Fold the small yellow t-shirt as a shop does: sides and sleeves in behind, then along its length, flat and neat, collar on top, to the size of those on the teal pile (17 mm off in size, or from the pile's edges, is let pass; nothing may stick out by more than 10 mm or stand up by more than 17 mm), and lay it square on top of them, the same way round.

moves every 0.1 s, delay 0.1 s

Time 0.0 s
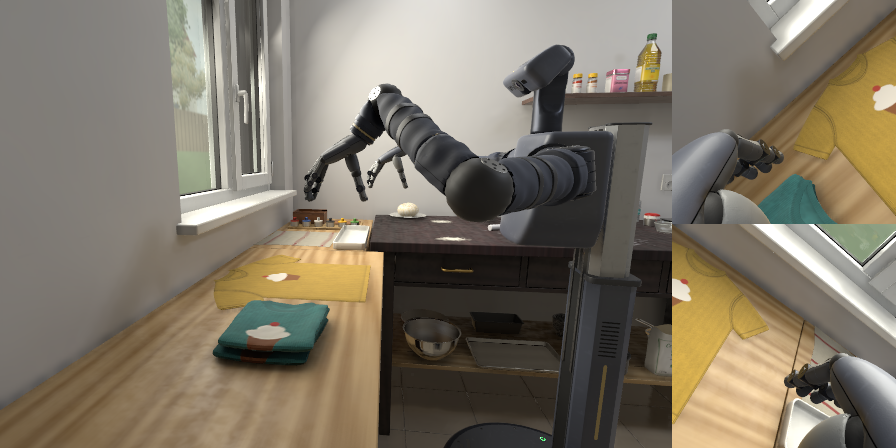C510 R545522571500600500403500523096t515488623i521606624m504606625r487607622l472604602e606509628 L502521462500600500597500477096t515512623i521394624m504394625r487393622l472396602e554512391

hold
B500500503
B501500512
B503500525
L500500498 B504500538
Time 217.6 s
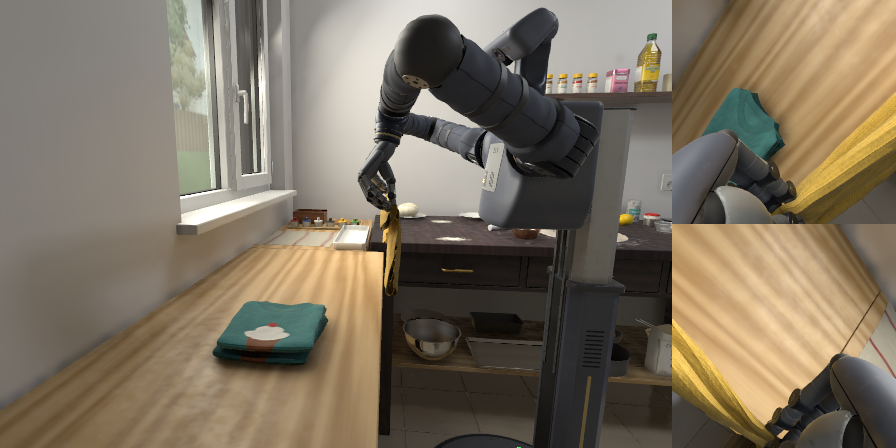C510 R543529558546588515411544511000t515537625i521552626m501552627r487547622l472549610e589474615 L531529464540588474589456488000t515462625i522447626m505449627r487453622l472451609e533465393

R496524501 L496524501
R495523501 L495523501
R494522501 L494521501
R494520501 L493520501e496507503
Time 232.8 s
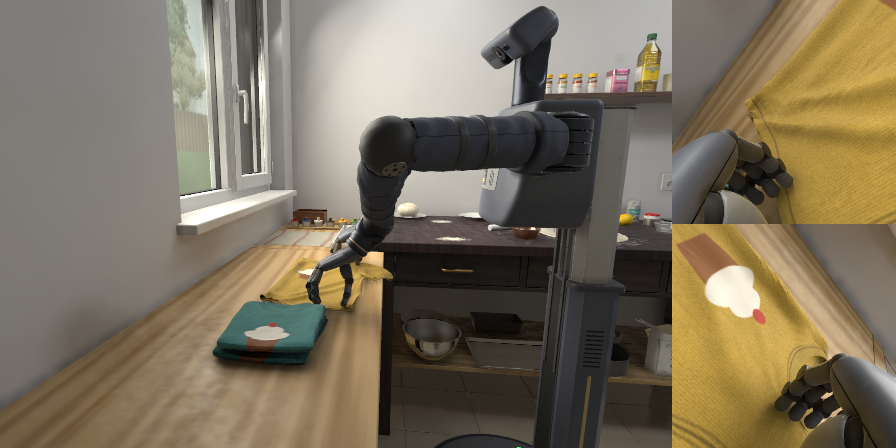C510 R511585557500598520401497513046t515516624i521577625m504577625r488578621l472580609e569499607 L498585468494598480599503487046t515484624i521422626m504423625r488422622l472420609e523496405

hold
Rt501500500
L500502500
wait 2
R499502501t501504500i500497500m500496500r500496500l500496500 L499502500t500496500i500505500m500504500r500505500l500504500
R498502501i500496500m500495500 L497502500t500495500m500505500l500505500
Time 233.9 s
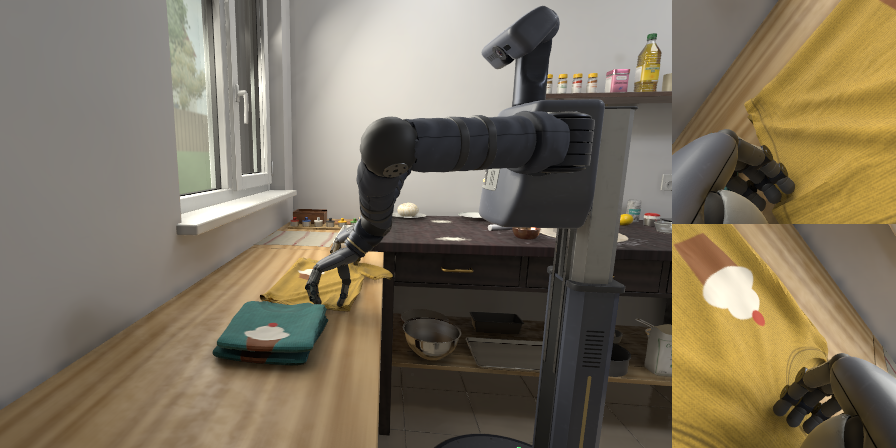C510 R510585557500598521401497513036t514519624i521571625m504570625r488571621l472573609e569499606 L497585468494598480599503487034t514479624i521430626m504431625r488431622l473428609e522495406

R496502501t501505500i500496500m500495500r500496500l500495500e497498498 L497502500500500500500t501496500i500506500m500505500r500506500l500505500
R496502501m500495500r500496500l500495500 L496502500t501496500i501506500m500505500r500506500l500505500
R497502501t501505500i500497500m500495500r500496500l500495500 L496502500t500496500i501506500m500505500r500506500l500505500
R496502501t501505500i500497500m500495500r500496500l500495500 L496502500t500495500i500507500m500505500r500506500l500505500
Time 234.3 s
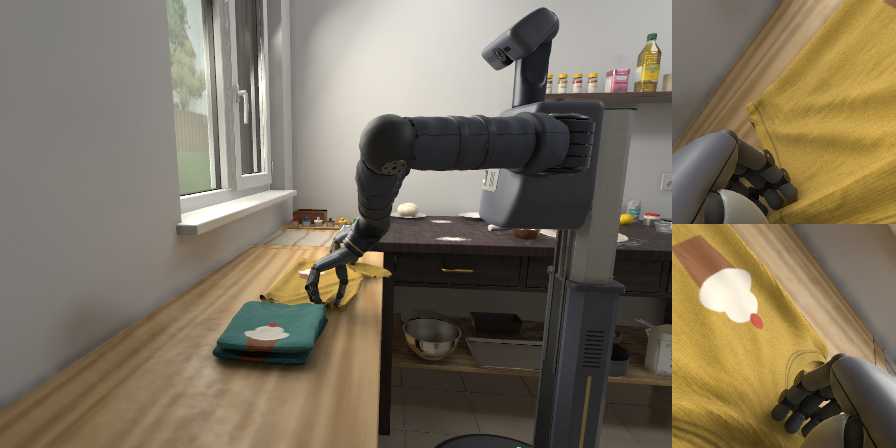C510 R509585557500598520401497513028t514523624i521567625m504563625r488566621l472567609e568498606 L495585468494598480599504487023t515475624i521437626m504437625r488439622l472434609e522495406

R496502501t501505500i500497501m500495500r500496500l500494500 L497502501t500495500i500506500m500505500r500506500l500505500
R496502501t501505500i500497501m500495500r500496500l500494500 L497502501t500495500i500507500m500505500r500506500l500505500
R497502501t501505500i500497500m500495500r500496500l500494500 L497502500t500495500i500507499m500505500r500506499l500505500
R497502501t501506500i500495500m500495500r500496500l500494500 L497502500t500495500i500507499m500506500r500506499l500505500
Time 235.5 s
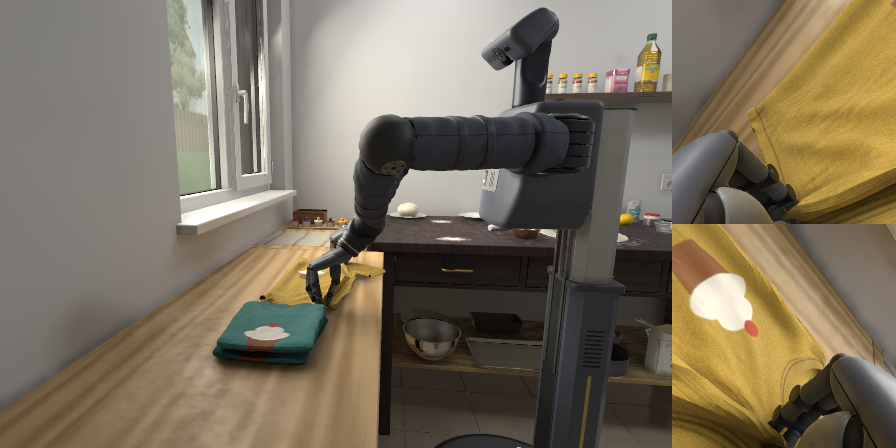C510 R506585557500598520401497513002t514534626i521552626m504550626r488551621l472549610e567498605 L493585469494598480599503487000t514465625i519449626m505450626r488453622l473451609e522495407

Rt502518494i499491496m500493497r500496500 Lt506459479
Rt504532487i498484493m501490495
Rt506543478i498481490m502487493
Ri498481490
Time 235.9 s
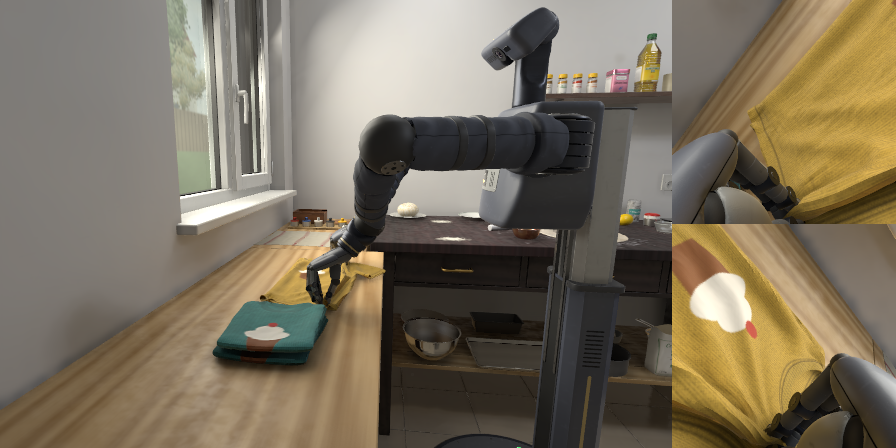C510 R506585557500598520401497513000t514534625i521549625m503549627r488547622l472549610e567498605 L493585469494598480599504487000t515465625i521450626m506450627r488453622l473451609e522495407

Rt506542478
hold
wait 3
R500502501501501500500 L500502500500501500500
R499501501 L499501500500502500500
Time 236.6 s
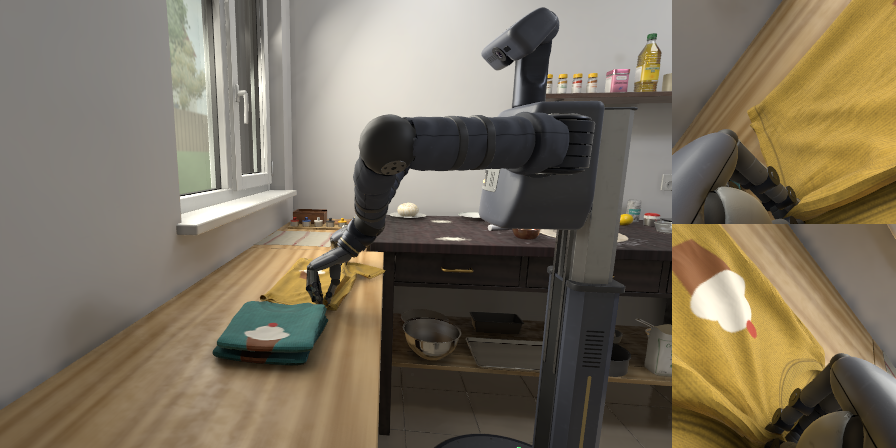C510 R506585557500598521401497513000t515537625i521551626m502547626r488547621l472549610e567498605 L493585469494598480599504487000t515465625i521450626m506450627r488453622l473451609e522495407

R498500501501501501500t505539479 L499500500501501501500
R498498501 L498499500
R497496501500500502500 L498497500501500502500
R496494502501500503500 L497495500501500503500
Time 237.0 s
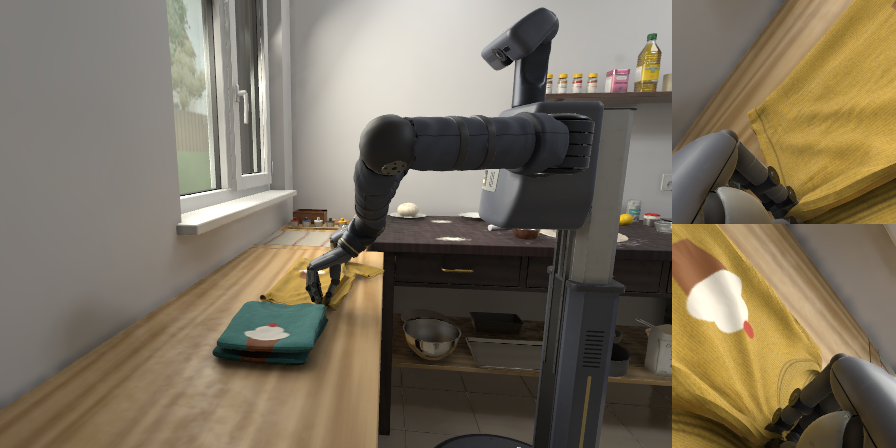C510 R506585558499598522401496514000t515538625i521551626m502547626r488547621l472549610e567498605 L493585469492598481599505486000t515465625i521450626m506450627r488453622l473451609e523495406

R495492502501499503500 L497494500501499503500
R494491501501499503500 L497493500501499503500
R493490501501499504500 L496493500501499504500
R493489502502499504500 L496492500501499504500
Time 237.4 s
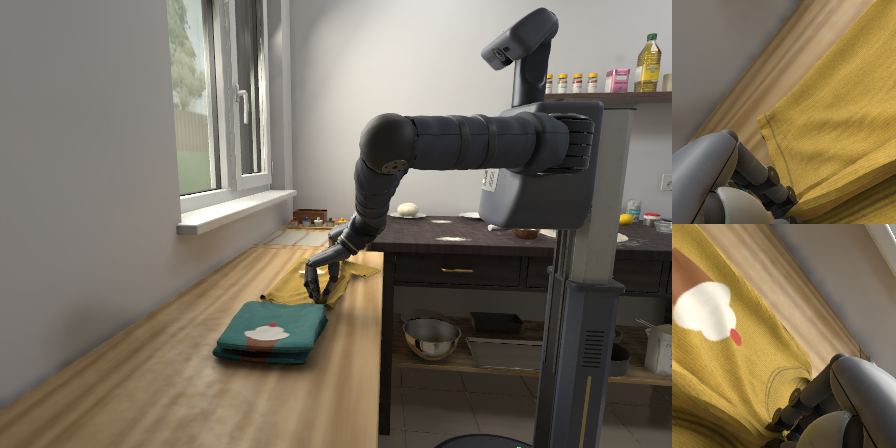C510 R503581559494597523401491513000t515538625i521551626m502547626r488547621l472549610e567497605 L491582469488598482599510487000t515465625i521450626m506450627r488453622l473451609e523494405

R492488503502499504500 L496492501502498504500
R491488502502498504500 L495492501502498505500
R491488502502498505500e500495500 L495493500502499505500
R491488503502499505500e500494500 L495493500502499504500e500495501
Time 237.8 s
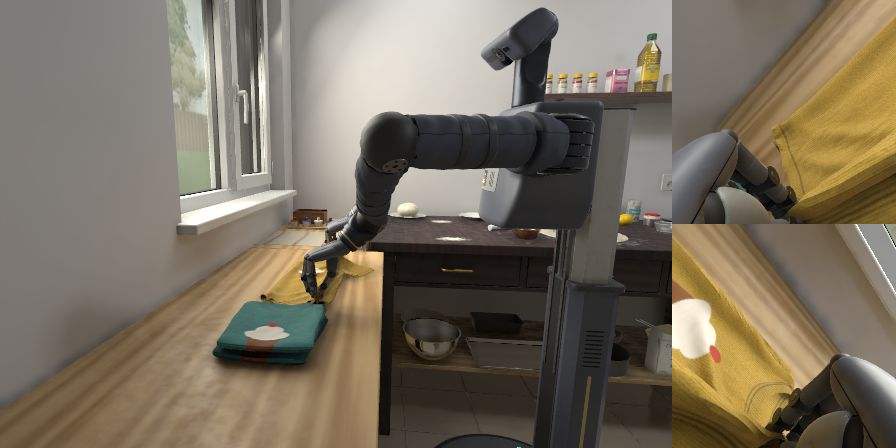C510 R499576560487596526402484510000t515538625i521551626m502547626r488547621l472549610e568495606 L489579469482597484598517489000t515465625i521450626m506450627r488453622l473451609e523494404

R491488503502499504500 L494492500502498504500e500497500
R490489503502498504500 L494492501501498504500e500500500
R490489503501498504500 L494493500501498504500
R490488503501498505500 L494493501502499505500
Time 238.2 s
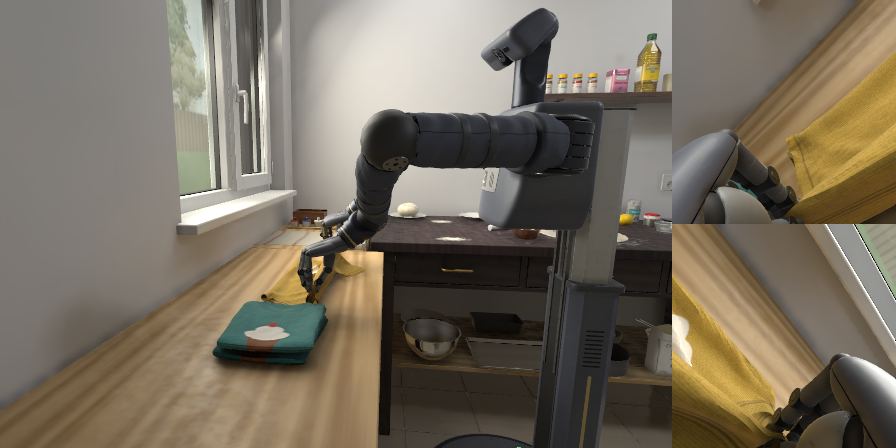C510 R495571561481594528403478508000t515538625i521551626m502547626r488547621l472549610e568494606 L486575470476596486597523492000t515465625i521450626m506450627r488453622l473451609e523493404

R489488503502498505500 L494493501502499505500
R490489502502498504500 L495494500502498504500
R489488502502498504500e498495498 L494494500502498504500
R489488503502498504500e499493499 L494494500502498504500
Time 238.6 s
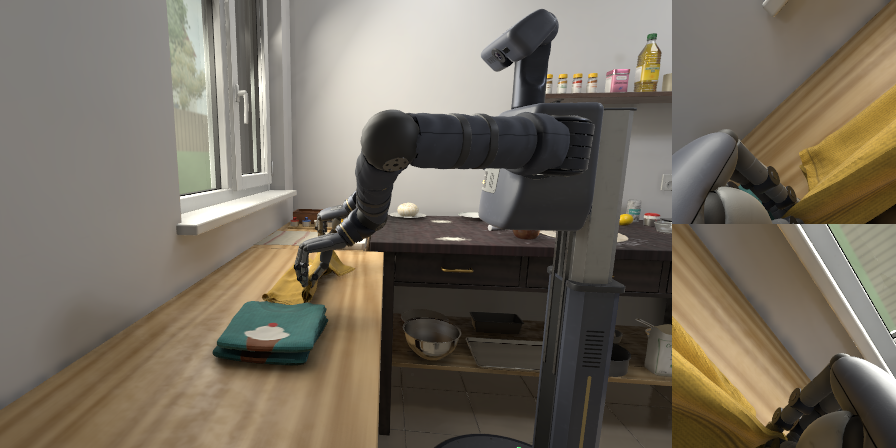C510 R490566562474592529404471504000t515538625i521551626m502547626r488547621l472549610e569493606 L483572470470595489596529495000t515465625i521450626m506450627r488453622l473451609e523493404

R490488502502498503500 L495494501502498504500
R490488502502498503500 L495494501502498503500
R490487502502498504500 L495494501502498503500
R490487502502498504500 L495494500502498503500e500498501
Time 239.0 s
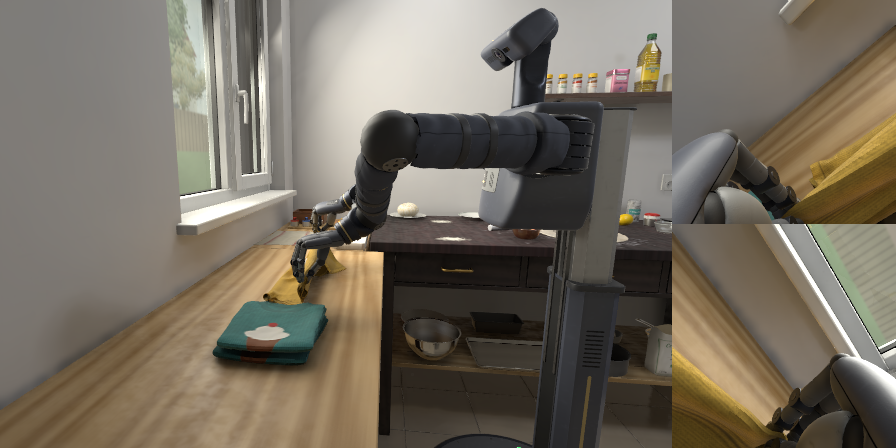C510 R485560563468589531406466500000t515538624i521551626m502547626r488547621l472549610e569491606 L481570471466594491594534499000t515465625i521450626m506450627r488453622l473451609e523493404

R489487501503498503500e498495498 L495494501502498503500e499497502
R489486500503498502500 L495494501502498503500
R489486500502498503500 L495494501503498503500
R490487500502498503500 L496496500503498502500
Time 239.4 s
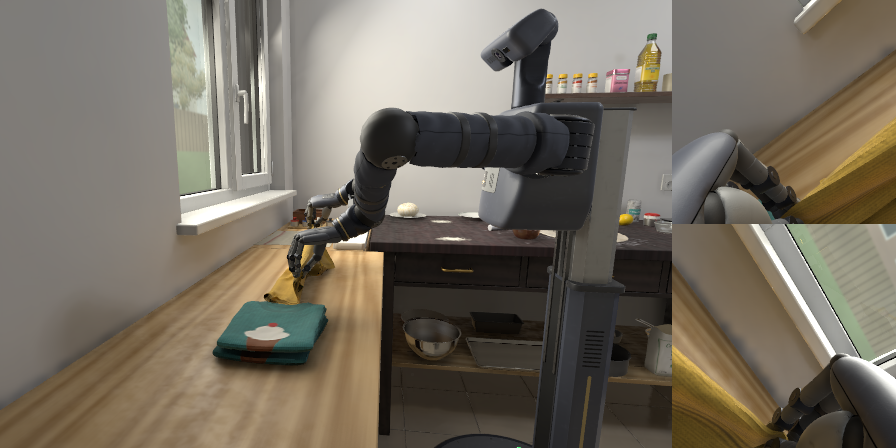C510 R480555563463587534407462496000t515538624i521551626m502547626r488547621l472549610e568489605 L478567471462592493592538503000t515465625i521450626m506450627r488453622l473451609e523493405

R490486500503498503500 L495494501502497502500
R491487500503498502500 L495495501502498503500
R492489500502498502500 L496496501502498502500
R492490500502498502500 L497496500502498502500
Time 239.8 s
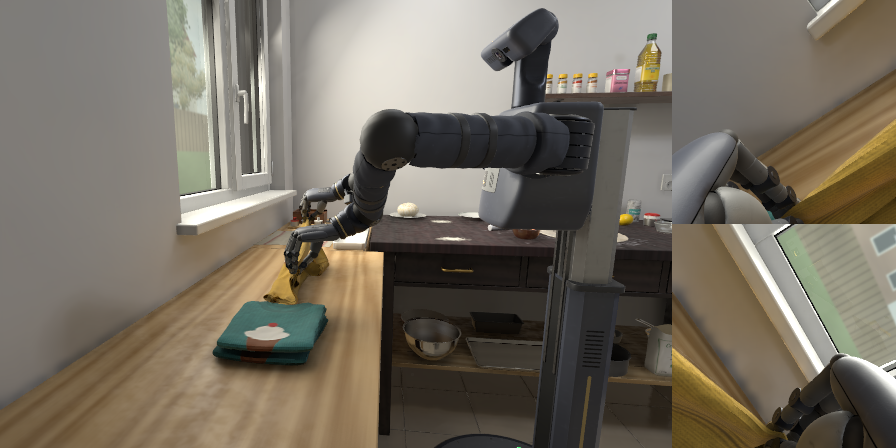C510 R476549564459584536409459492000t515538624i521552626m502547626r488547621l472549610e567487605 L476565472459591495591541507000t515465625i521450626m506450627r488453622l473451609e523493405

R493491500 L498496501
R494492500501499501500 L498497501502499501500
R496494500501499501500e499495499 L498498501
R497496500e499496499 L499499500501499501500
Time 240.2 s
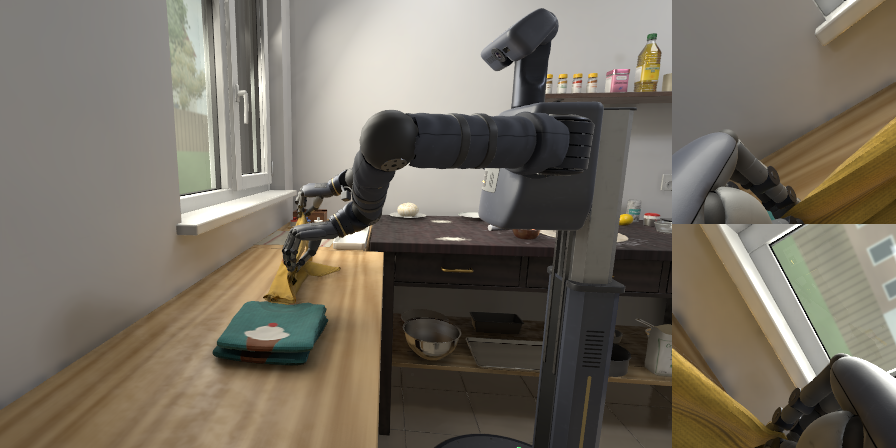C510 R473545564457582537410458490000t515538624i521552626m502547626r488547621l472549610e567485604 L475564472458591497590543511000t515464625i521450626m506450627r488453622l473451609e523493405

R498497500e499498499 L499499500
R499499501501500500500e500500500
Re500499500
R500500500
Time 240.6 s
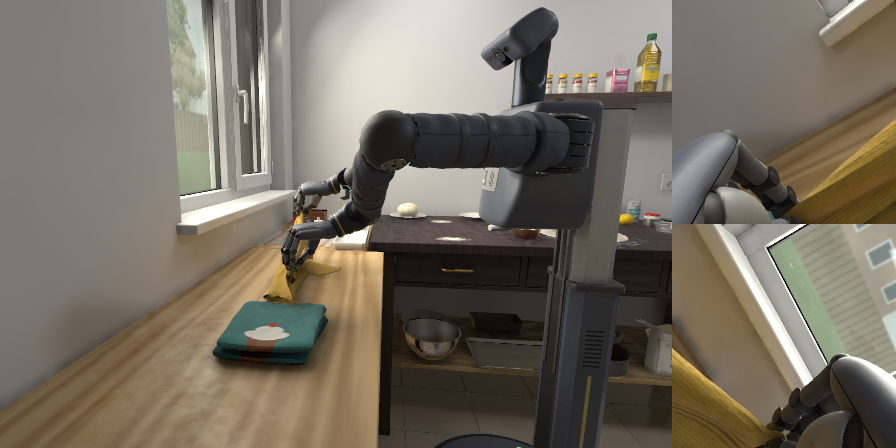C510 R472544564457582537410458489000t515538624i521552626m502547626r488547621l472549610e566485604 L474563472457590497589543511000t515464625i521450626m506450627r488453622l473451609e523493405

R500499500
hold
hold
hold
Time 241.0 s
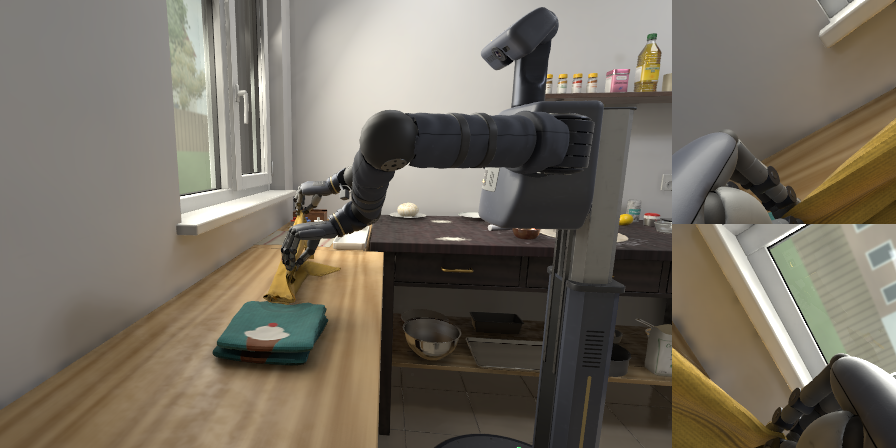C510 R472544564457582538410458489000t515538624i521552626m502547626r488547621l472549610e566485604 L474563472457590497589543511000t515464625i521450626m506450627r488453622l473451609e523493405

hold
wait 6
L500499500
R500500500499500500500 L499498500
R500500501498501501500 L497496500499501500500
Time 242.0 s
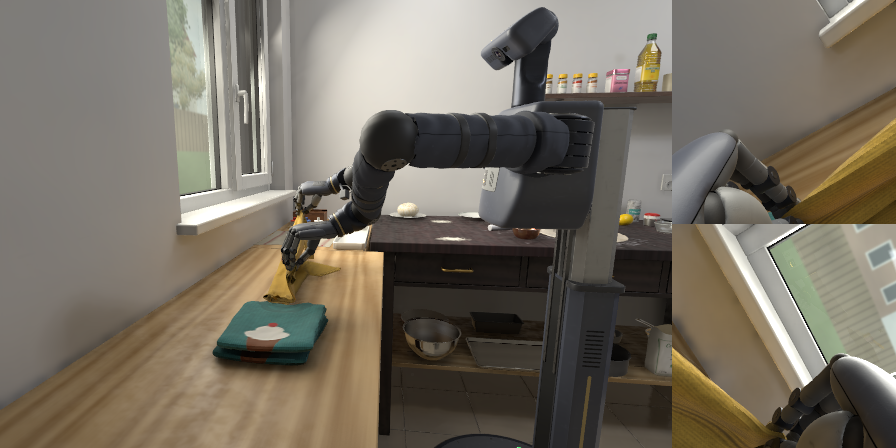C510 R472544564457582537410458489000t515538624i521552626m502547626r488547621l472549610e566485604 L474563472457590497590543511000t515464625i521450626m506450627r488453622l473451609e523493405

L495495500498501501500
R500500502498502501500 L493493500497502501500
R500500502497502501500 L492491500497502501500
R500501502497502501500 L491489499497502501500
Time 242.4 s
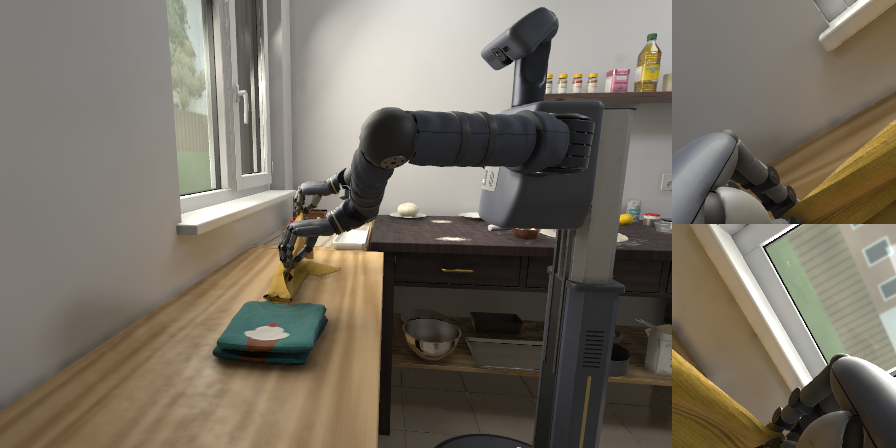C510 R472544564456583536411456492000t515538624i521552626m502547626r488547621l472549610e567486604 L472561473456590495589544508000t515464625i521450626m506450627r488453622l473451609e523491405

R499500502497502501500 L491489499497503501500e501490500
R499500502496503501500e500502500 L491490500497503502500e500489502
R499500501496503501500 L491490500496502502500e500491502
R499500501497503502500 L490489500496502501500
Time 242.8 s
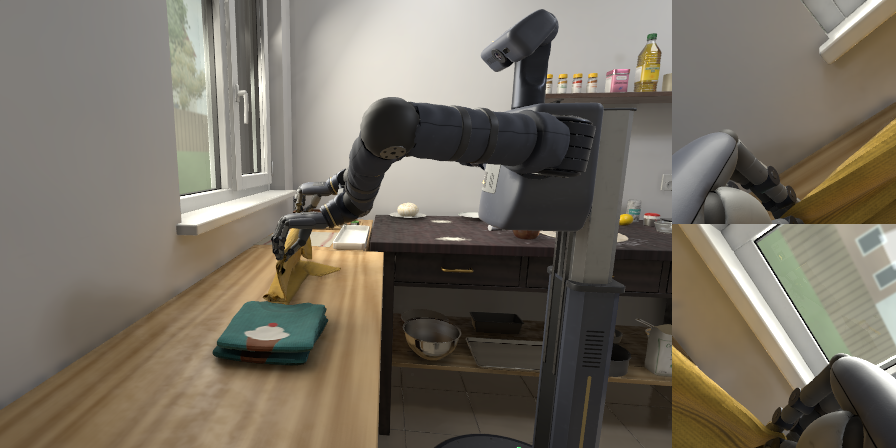C510 R471545565456584533411454498000t515538624i521552626m502547626r488547621l472549610e567487605 L468556472454588492589546503000t515464625i521450626m506450627r488453622l473451609e523487406

R500501501497502501500 L491491500497503501500
R500500501497502501500 L491490501497503501500
R500501501497502501500 L492490500497502501500
R500501501498502501500 L493491500498502501500
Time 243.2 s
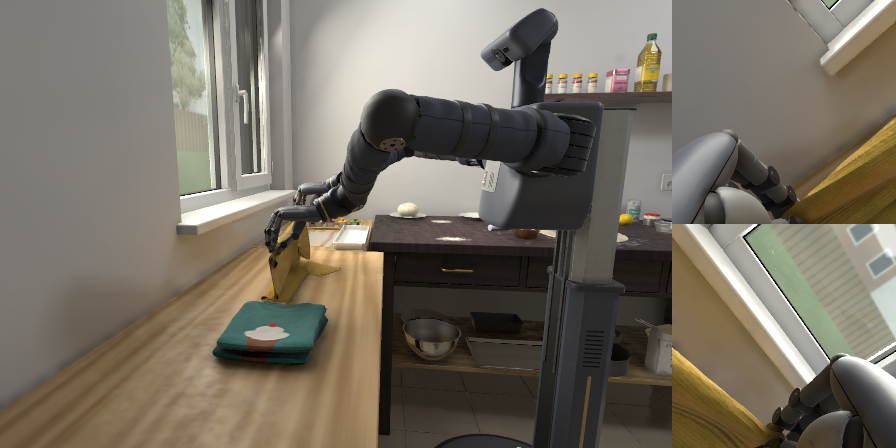C510 R471545565456584531412453503000t515538624i521552626m502547626r488547621l472549610e567488605 L464552473453587490588547497000t515464625i521450626m506450627r488453622l473451609e523484406

R499500501498502501500 L495494500498502501500
L496496500
hold
L499499500
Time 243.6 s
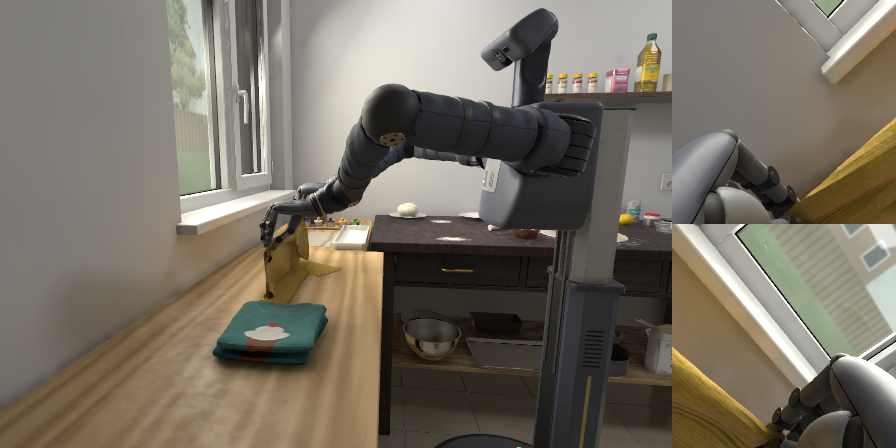C510 R471545565456585529412452506000t515538624i521552626m502547626r488547621l472549610e567489605 L462549473451587488587548494000t515464625i521450626m506450627r488453622l473451609e523483406

hold
hold
hold
hold
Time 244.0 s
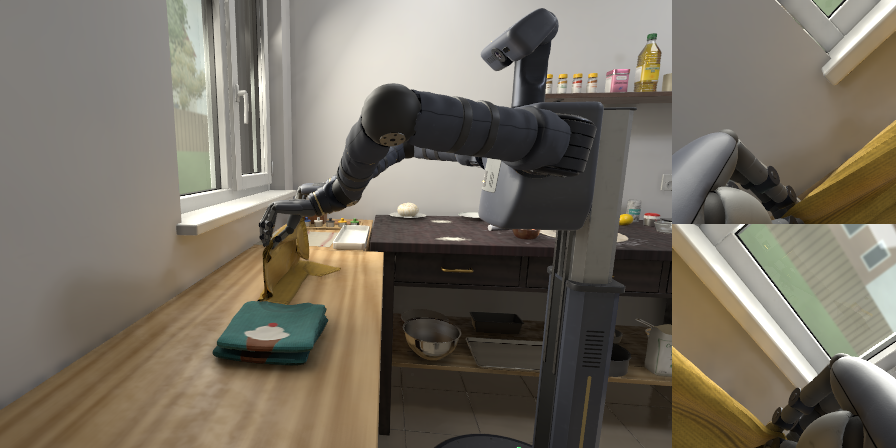C510 R471545565456585529412452506000t515538624i521552626m502547626r488547621l472549610e567489605 L461549473451587489587548494000t515464625i521450626m506450627r488453622l473451609e523483406

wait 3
R499500500 L500500500499500500500
R498501501499500500500 L499500500
R496502501 L498500500
R494503502499499500500 L497501501499499500500
R492505501e496500497 L496502501499498501500
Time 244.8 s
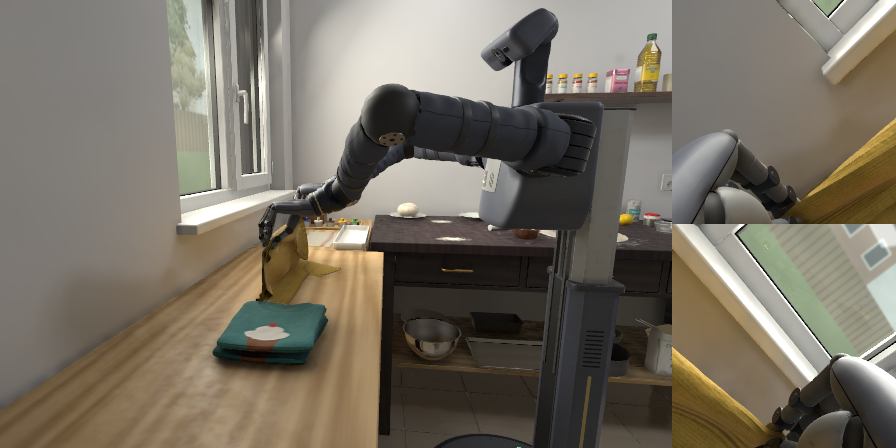C510 R469546566456585529412452506000t515538624i521552626m502547626r488547621l472549610e566489604 L461549473451587488587548494000t515464625i521450626m506450627r488453622l473451609e523484407

R491507502499498500500e495501496 L496502500499498501500
R493508502 L497503500499499500500
R496508501499499501500 L499504500499499500500
R499508500498499501500 L501505500499499500500
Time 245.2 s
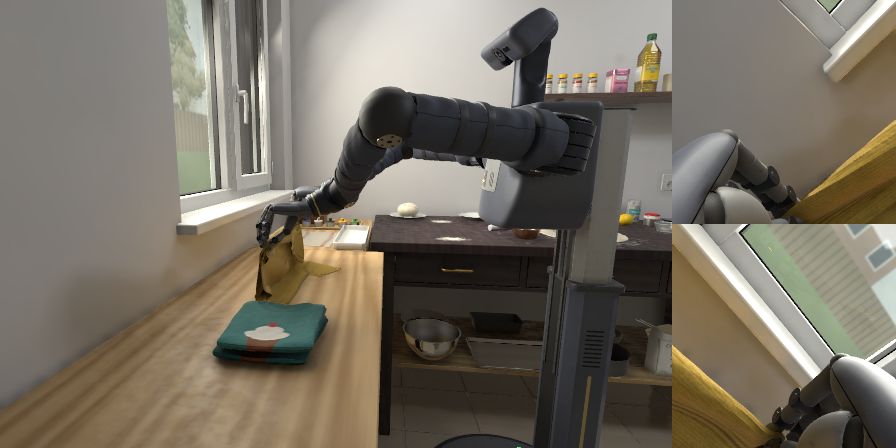C510 R466549566455585527412452505000t515538624i521552626m502547626r488547621l472549610e565490603 L459551473451586485587549495000t515464625i521450626m506450627r488453622l473451609e522485409

R501508500 L503506500498499500500
R503508500499500500500 L504506500
R505508499 L506505499e500499501
R508507499 L507505498
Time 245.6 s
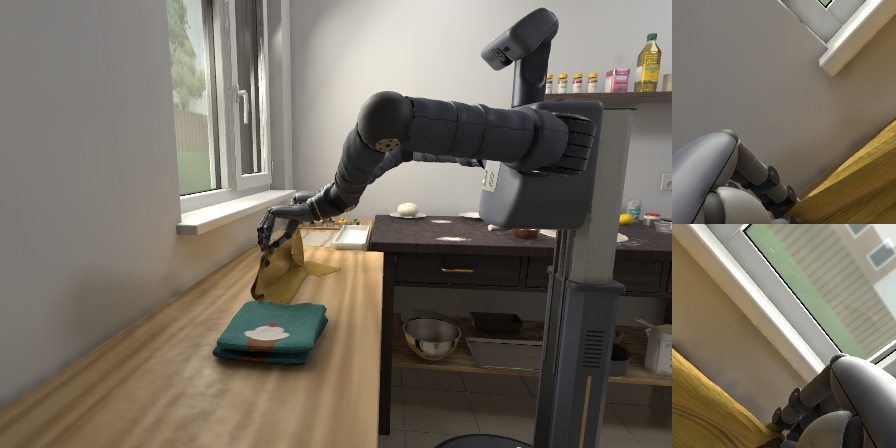C510 R466553566454586524412452505000t515538624i521552626m502547626r488547621l472549610e565493604 L461553473451586483587548495000t515464625i521450626m506450627r488453622l473451609e522486410

R511505499500501500500 L508505498500501500500
R514504499 L510505498
R515505498500501500500e504500503 L511505498500502500500
R515505498 L510506498
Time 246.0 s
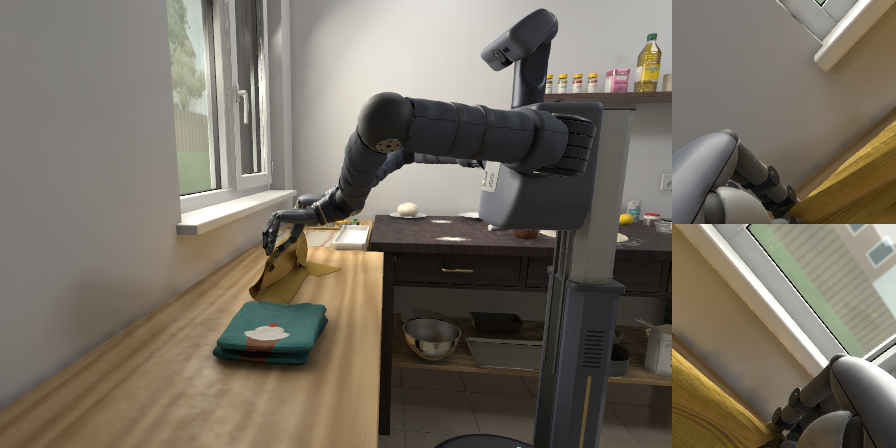C510 R471555565455586525413452506000t515538624i521552626m502547626r488547621l472549610e567494605 L464555472451586484587549494000t515464625i521450626m506450627r488453622l473451609e522486409

R513505498500502500500 L510507499
R513507499 L509507499500501500500
R512507499 L509507499
R512507499500501500500 L509507498500501500500
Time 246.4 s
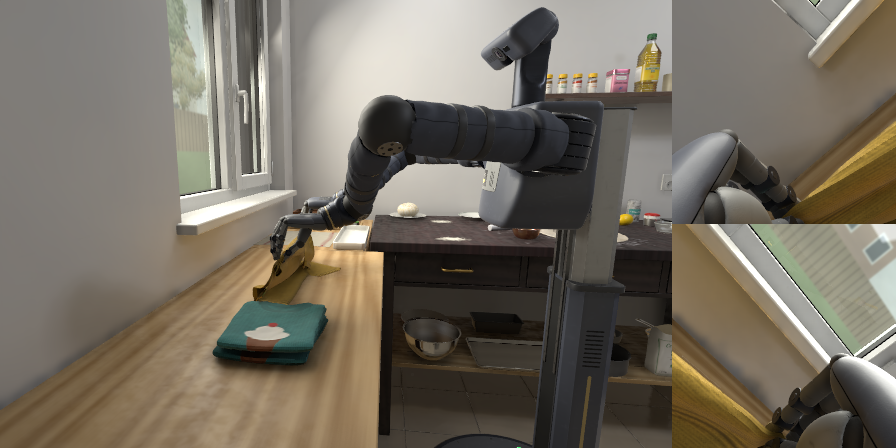C510 R477558565455586526413452508000t515538624i521552626m502547626r488547621l472549610e569495607 L468558472451586485587549492000t515464625i521449626m506450627r488453622l473451609e522488408

R512507499 L509507498
R511507498 L508507498500501500500
R509507499 L507507498
R508506499500501500500 L506506499
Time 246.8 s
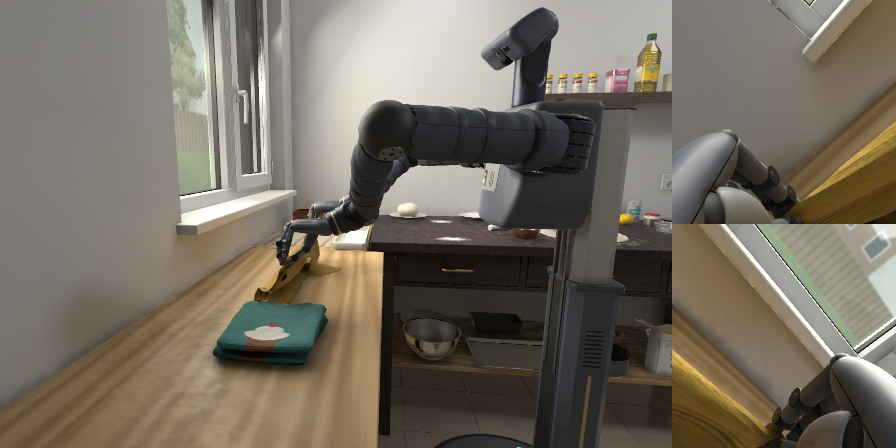C510 R482561564455585526413452509000t515538624i521552626m502547626r488547621l472549610e571497608 L472561471451586485587549491000t515464625i521449626m506450627r488453622l473451609e522490407

R506505499 L505504500e499500503
R504503500 L503503500500501500500
hold
R502501500 L501502499
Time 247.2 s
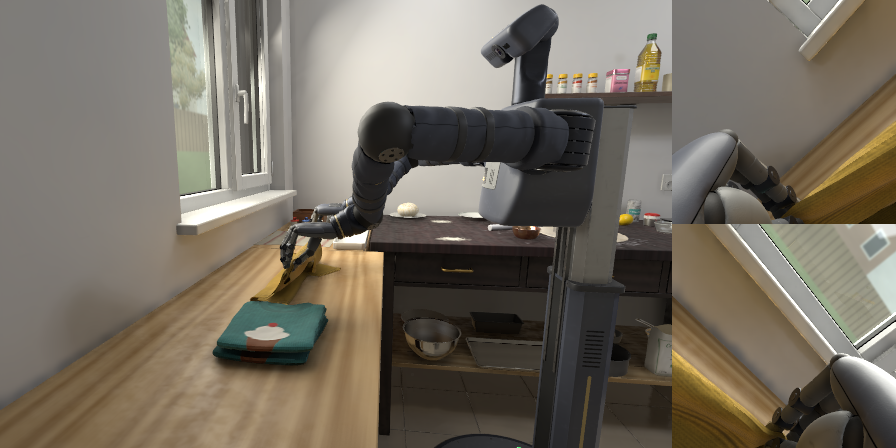C510 R484563564455585527413452510000t515538624i521552626m502547626r488547621l472549610e571498607 L474563471450586486587549490000t515464625i521449626m506450627r488453622l473451609e522490407

hold
R500500500
hold
hold
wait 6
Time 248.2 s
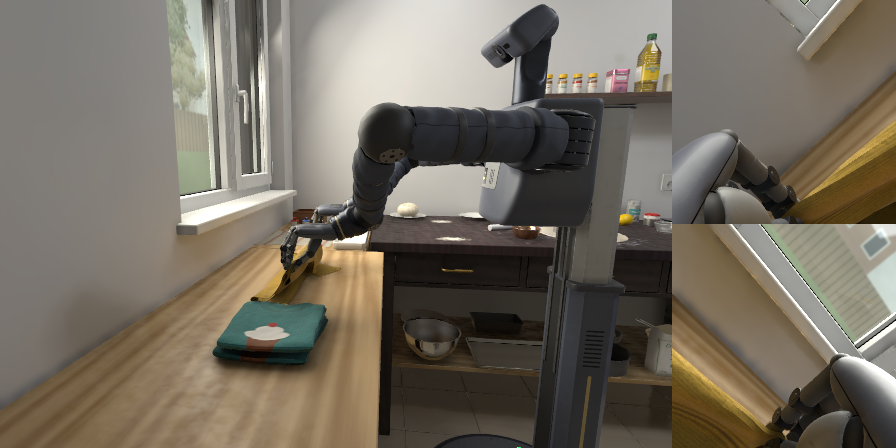C510 R484563564455585527413452510000t515538624i521552626m502547626r488547621l472549610e571498608 L474563471451586486587549490000t515464625i521449626m506450627r488453622l473451609e522490407

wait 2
R501500500 L501501500
R503501500 L502502499
R505504500 L504504499
R507506499 L506505499
R510507499500501500500 L508507499
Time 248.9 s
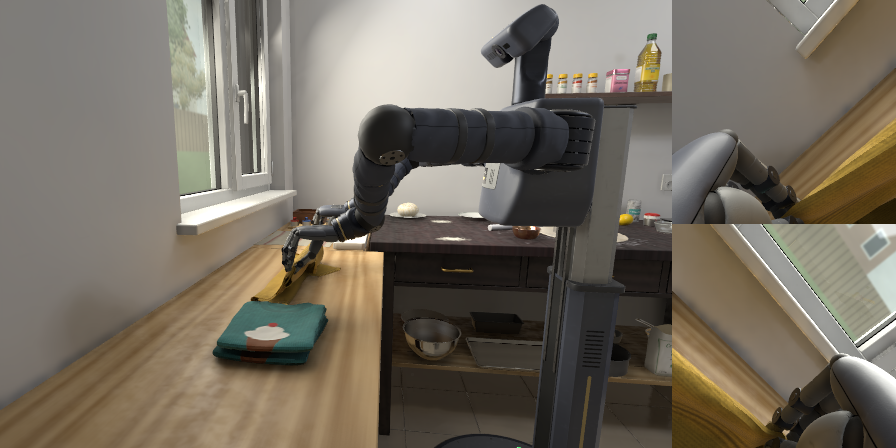C510 R486564563455585527413452509000t515538624i521552626m502547626r488547621l472549610e571499608 L475565471451586486587548490000t515464625i521449626m506450627r488453622l473451609e522492407

R512509499 L509509498500501500500
R512510498 L511510498e501511497
R512510498e501504500 L511510498e502516494
R512509498500501500500 L510510499e502516496
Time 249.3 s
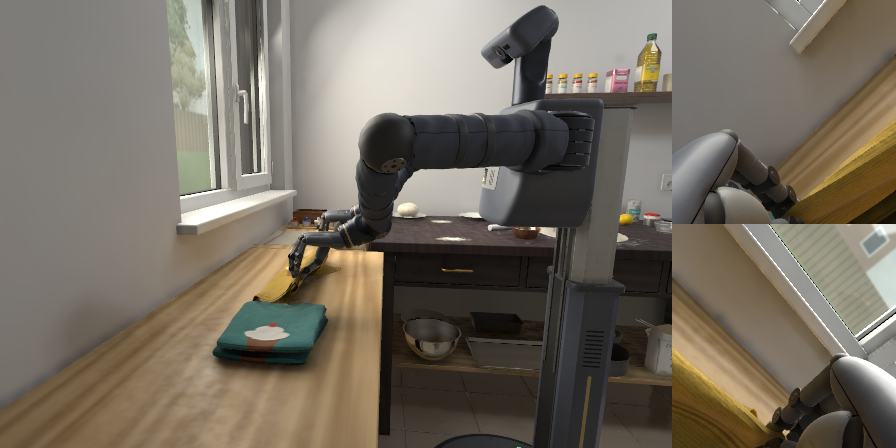C510 R491569563456586527413452510000t515538624i521552626m502547626r488547621l472549610e572501608 L480569470451586486587548489000t515464625i521449626m506450627r488453622l473451609e523496406

R512509498 L510510498
R513511499 L511510498500501500500
R513510499 L511509499
R512510499500501500500 L511509499
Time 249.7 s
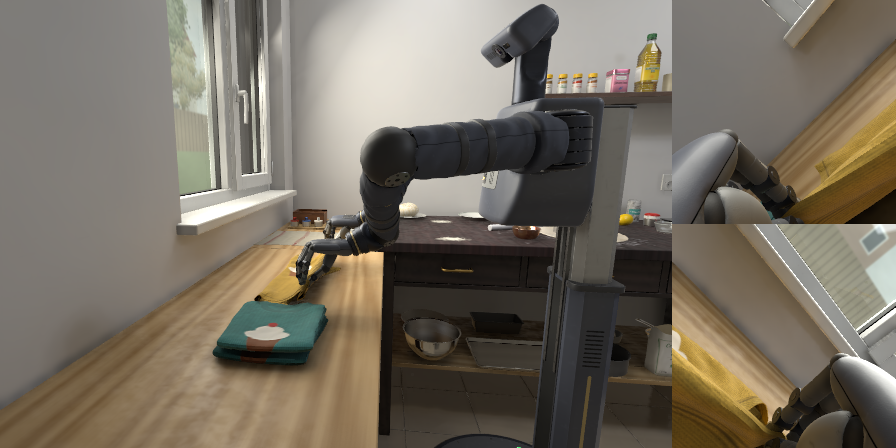C510 R497573562456585527413452511000t515538624i521552626m502547626r488547621l472549610e573503608 L484573470450586487587548489000t515464625i521449626m506450627r488453622l473451609e523501405

R512510499 L510509499
R510508499 L508508498
R508507499 L507507498499501500500
R505504499 L505504499
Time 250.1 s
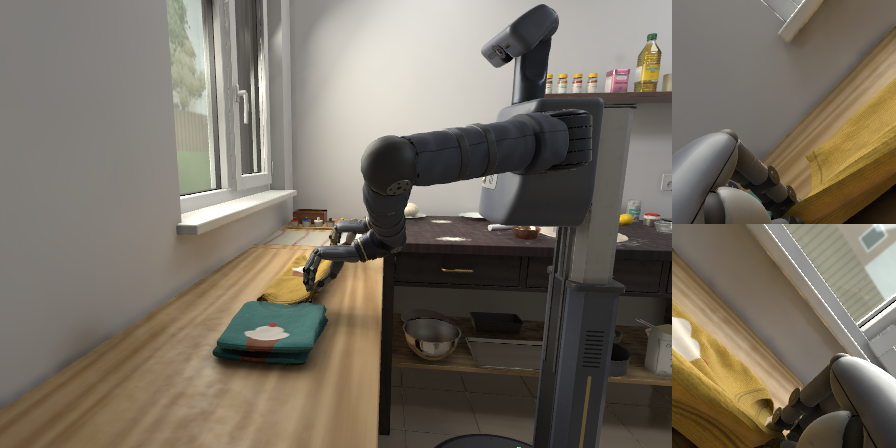C510 R501576562456585528413452512000t515538624i521552626m502547626r488547621l472549610e574506609 L488577469450586487587548488000t515464625i521449626m506450627r488453622l473451609e523504405

R503503500 L503502500
R502501500
hold
hold
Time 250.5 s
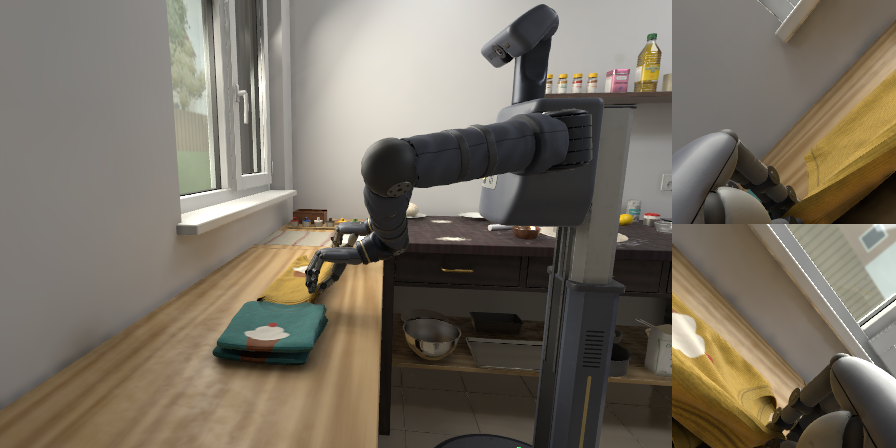C510 R502577561456585528413452512000t515538624i521552626m502547626r488547621l472549610e574507609 L489577469450586486587548488000t515464625i521449626m506450627r488453622l473451609e523504405

hold
R501501500 L501501500
L502501499e502506497
R503503500 L503502499e503509495
R505503499 L504504499e503510496
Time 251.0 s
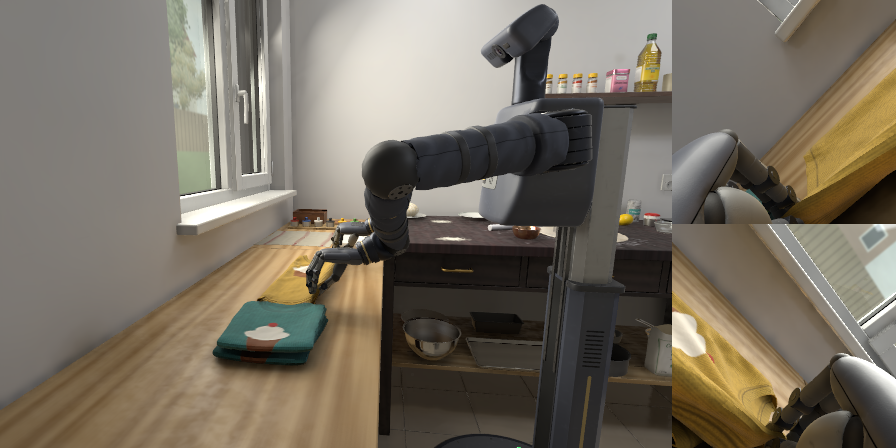C510 R502578561456585528413452512000t515538624i521552626m502547626r488547621l472549610e574507609 L489578469450586486587548488000t515464625i521449626m506450627r488453622l473451609e524506404

R507505499 L506504499500500501500
R507505500 L507505499
R507506500500501501500 L507506499
R507506499e499503499 L506506499500500501500
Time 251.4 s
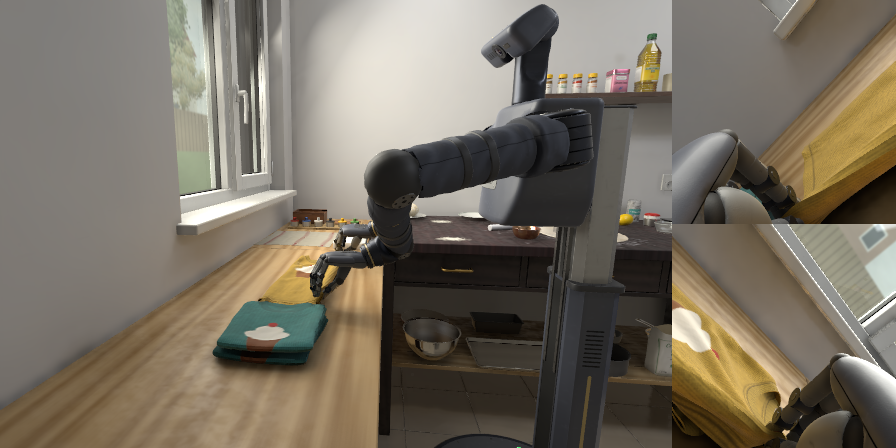C510 R505580561456585528414451512000t515538624i521552626m502547626r488547621l472549610e575509609 L492580469450585486586549488000t515464625i521449626m506450627r488453622l473451609e525509404

R507506499e499502499 L507506499
R507505499e500503499 L506505499
R507505499e501503500 L506505499
R506505499 L505504499
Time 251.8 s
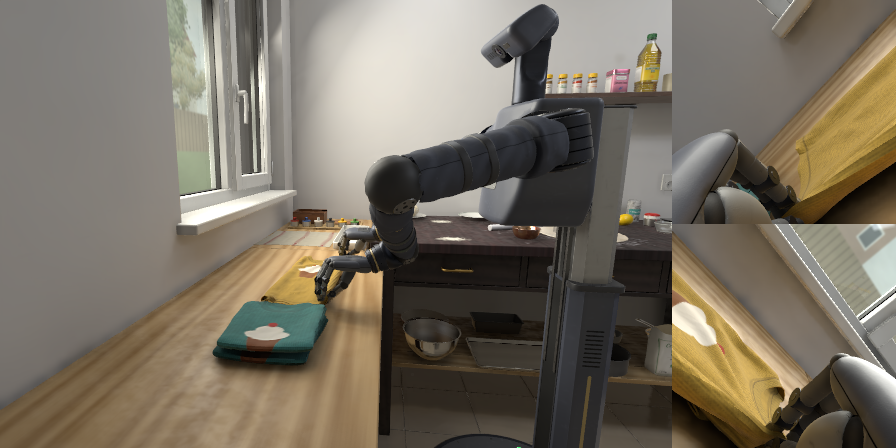C510 R508582561456585528414451513000t515538624i521552626m502547626r488547621l472549610e575510608 L495582468449585487586550488000t515464625i521449626m506450627r488453622l473451609e525511405

R504504500 L504503499
R502502500 L502502499
L501501500
hold
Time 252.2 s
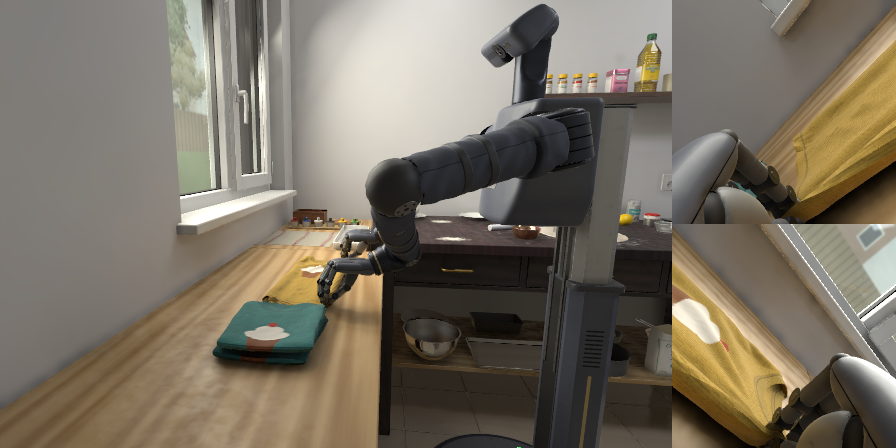C510 R509583560456585528414451513000t515538624i521552626m502547626r488547621l472549610e575511608 L496583468449585486586550488000t515464625i521449626m506450627r488453622l473451609e525512405

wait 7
Rt505534482i498480490m503491494r499502501l499502500 Lt505463481i498520490m499511493r500498500l499498500
Rt502515493i499497497m502505498r498513502l497511501 Lt502483492i499503497m499497497r499488502l497488502
Rt500489499i500518500m500523501r499526501l498525501 L500499499t500510500i500482501m498484499r499478501l498476501
R501499500t500476501i500521500m501524501r500527500l501526500 Lt500523500i500475500m498477499r500477500l501473500
